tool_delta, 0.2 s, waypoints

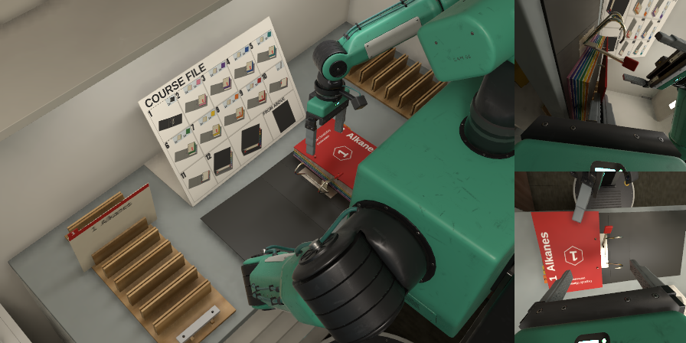R 163 1104 945, 0 97 -25, -63 -19 -75, 110. L 265 1184 885, -32 7 94, -5 -100 6, 2. Base. Camera 2086, 0 79 61, 100 0 0

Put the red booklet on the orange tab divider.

R500500500 L501500500501500499498 B500500500
